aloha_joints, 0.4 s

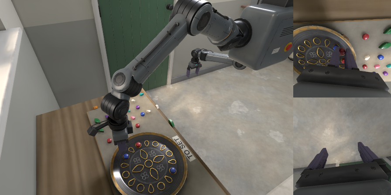R joints 21 -7 -17 66 1 -88 18, 528 -81 577, 0 0 -100, 0 100 0, 94. L joints 27 124 -111 73 -14 47 -36, -84 827 849, 1 0 -100, 97 -24 1, 20. Torso joints 292. Base. Camera -474 922 1410, 68 -36 -64, -47 -88 -1
[0.478, 2.165, -1.929, 1.266, -0.250, 0.822, -0.624, 0.21, 0.365, -0.122, -0.304, 1.145, 0.017, -1.529, 0.310, 1.00, 0.292, 0.000, 0.000, 0.000]

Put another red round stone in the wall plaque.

[0.712, 2.101, -2.205, 1.023, -0.236, 0.933, -0.553, 0.18, 0.367, -0.122, -0.305, 1.143, 0.017, -1.529, 0.310, 1.00, 0.292, 0.000, 0.000, 0.000]
